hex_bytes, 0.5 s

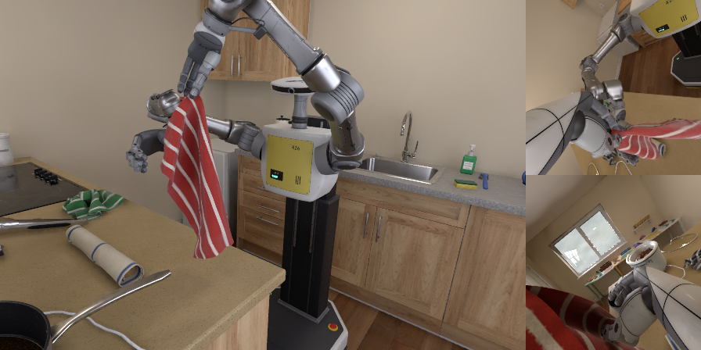R -238 175 702, 43 31 -85, -89 0 -45, 43, tips 14 21 134, 25 80 136, 7 80 135, -11 81 131. L -161 28 743, -34 89 -30, 36 -17 -92, 0, tips 18 -45 133, 25 -60 135, 6 -59 134, -11 -56 132. Base. Camera 1400, 1 28 96, 100 -4 0

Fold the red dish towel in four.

7FF7DB800800800800D868218A380180075D801800757800801758801800800800800800800FFF800800800800800800800800800800800800800800800
